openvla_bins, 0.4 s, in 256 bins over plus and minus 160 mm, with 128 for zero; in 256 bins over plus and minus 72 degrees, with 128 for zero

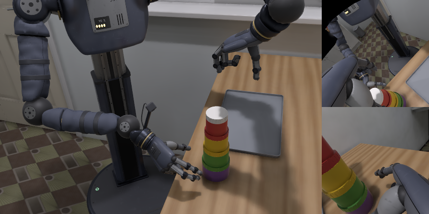R 94 164 995, 87 29 38, 17 56 -81, 96, tips 15 -12 123, 23 104 125, 6 107 125, -10 40 66, -21 39 59. L 207 -97 883, 8 81 59, 82 28 -49, 86, tips 15 4 125, 23 -97 126, 6 -97 126, -10 -41 65, -21 -40 59. Base. Camera 792, -8 -81 -59

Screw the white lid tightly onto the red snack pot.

79 112 106 128 128 128 255 128 128 128 128 128 128 128 128 128 128 128 128 128 128 128 134 122 131 127 127 127 229 128 128 128 128 128 128 128 128 128 128 129 129 128 129 129 128 128 128
